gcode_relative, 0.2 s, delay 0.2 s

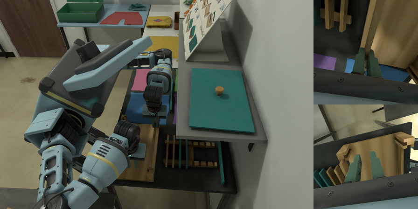R 352 -267 130, -1 -1 -100, -100 -5 1, 20. L 407 -13 91, 1 1 -100, -100 -5 -1, 7. Base. Camera 531 -700 910, -12 71 -70, 99 14 -3

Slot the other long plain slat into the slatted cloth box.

T2 G91 G1 X0.3 Y0.2 Z-1.0 A0.0 B0.0 C0.0 S0.0
